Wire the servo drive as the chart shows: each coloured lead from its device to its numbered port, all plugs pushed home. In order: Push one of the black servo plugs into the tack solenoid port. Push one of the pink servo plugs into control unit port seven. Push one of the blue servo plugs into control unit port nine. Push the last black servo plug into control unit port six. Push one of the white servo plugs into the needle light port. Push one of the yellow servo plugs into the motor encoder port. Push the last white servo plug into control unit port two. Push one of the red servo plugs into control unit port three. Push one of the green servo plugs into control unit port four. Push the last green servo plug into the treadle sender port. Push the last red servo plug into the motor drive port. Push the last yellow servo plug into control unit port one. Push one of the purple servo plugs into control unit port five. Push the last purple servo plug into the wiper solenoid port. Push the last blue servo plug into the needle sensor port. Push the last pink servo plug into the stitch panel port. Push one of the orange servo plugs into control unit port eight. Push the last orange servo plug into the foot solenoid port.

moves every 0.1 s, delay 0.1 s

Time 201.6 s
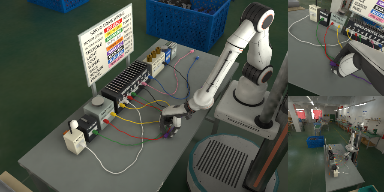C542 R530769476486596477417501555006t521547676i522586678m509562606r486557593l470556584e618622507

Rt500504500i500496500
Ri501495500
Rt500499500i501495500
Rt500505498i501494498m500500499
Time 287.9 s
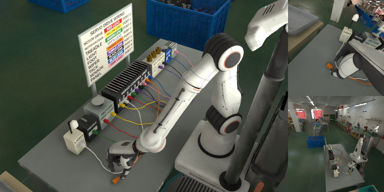C542 R469762412484596479421501562020t521537677i522595678m509562605r486557594l469555585e566618435

R499512496499503500500t500506500i500494500
R500511499t500505500i500494500
R500508501t500505500i501493500
R501505500t500505500i501493500
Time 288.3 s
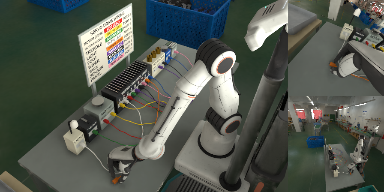C542 R469767411484596479424502565010t522543677i522588679m509562605r486557594l469555585e560620431

R501504500t500505500i501493500
R501504501t500506500i501493500
Rt500502499i500497499
Rt500510497i501491497m500500498r500501498l501501499
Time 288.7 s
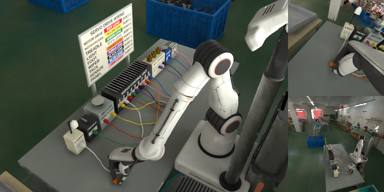C542 R469769411483596478424502565003t522547678i523581679m509562606r486557594l469555585e558621430

Rt501517494i502484493m500499495r500500496l501501496
Rt502523492i504479491r500500496
Ri504479492m500500495r500500496l501501496
Rm500500495r500500496l501501496
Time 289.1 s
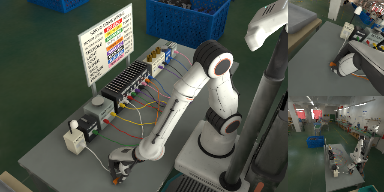C542 R469769411484596478424502565000t522549676i524580678m509561600r486557589l470556580e557621430

R501497500t502521493r500500496
R503489499501500500500m500500496r500501496l500501497
R505479497502500501500t502517495i502481493m500500496r499501496l500501497
R507470496502500501500t502515495i502483494m500500496r499501496l500501497
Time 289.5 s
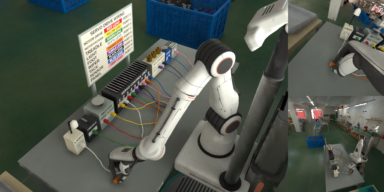C542 R470765410483596480424500565000t521549676i523581678m509562595r486558584l470558576e562619432

R508465496t502517494i503481493m500500496r499501496l500501497
R508464497t502520494i503479493m500501496l500501497
R508462499t502521493i503479492r500502498l500501498
R508463509499503499500m500502498
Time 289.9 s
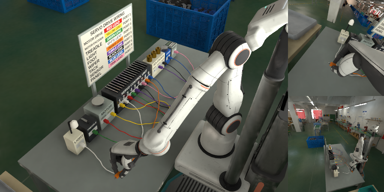C542 R473751409482596481424499565001t521549676i523580678m509562591r486558581l469559573e573616437

R506467521498506499500t503521493r500502499
R503475536497508500500
R500484548498510501500
R499489552499512501500
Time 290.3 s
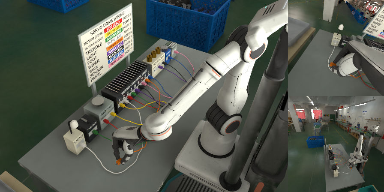C542 R474738422479596480432501573002t521549676i523580678m509564589r486560580l469560572e590615445

R499491554500513502500
R498492554501513502500
R498492553501513502500
R498492554501514502500
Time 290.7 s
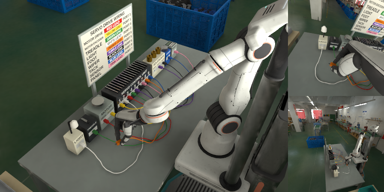C542 R472734445474595483447501585002t521549676i523580678m509564589r486560580l469560572e595616445

R499492553501514502500
R498491553502513502500
R498491554502513502500
R498492553502513502500
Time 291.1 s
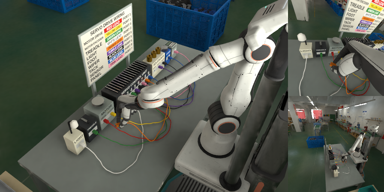C542 R471731466469594487461500592002t521549676i523580678m509564589r486560580l469560572e595616444

R498492553502513501500
R498492553502513501500
R498492553502512502500
R498492553503512502500
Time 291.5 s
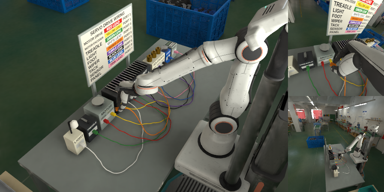C542 R469728492465593494480499598002t521549676i523580678m509564589r486560580l469560572e588615443

R498491553503512501500
R499492554502511501500
R502494553502510501500
R509497551502511501500
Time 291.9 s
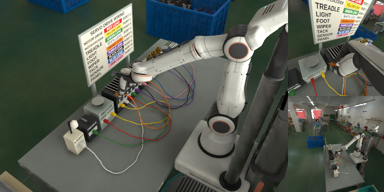C542 R469725515463593500495498600002t521549676i523580678m509564589r486560580l469560572e580615446

R517500549502511500500
R526505544502510499500
R533509541501510498500
R536511537500510498500t504521493r499501499
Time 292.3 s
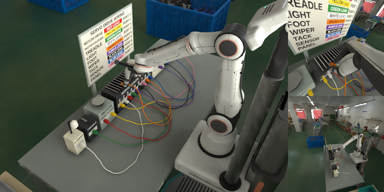C542 R478727535465594506509498600002t521549676i523580678m509564589r486560580l469560572e576616449

R537512536500511498500
R538512536500511497500
R538512536500510497500
R538512537500510497500
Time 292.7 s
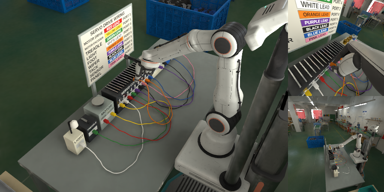C542 R492731549468595508522499598002t522549676i523580678m509564589r485561579l469560572e575616452

R538513536500510498500
R537512536500510498500
R538512537499511498500
R537512536499510498500
